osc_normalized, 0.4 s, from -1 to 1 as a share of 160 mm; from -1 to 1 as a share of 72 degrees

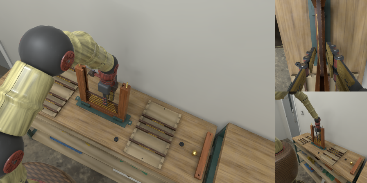R 581 4 133, 0 0 -100, 100 1 0, 27. Base. Camera 72 -278 1103, 54 15 -83, 42 -90 12

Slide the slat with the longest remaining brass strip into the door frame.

[-0.006, 0.000, 0.009, 0.000, 0.000, 0.000, 0.59, 0.000, 0.000, 0.000]
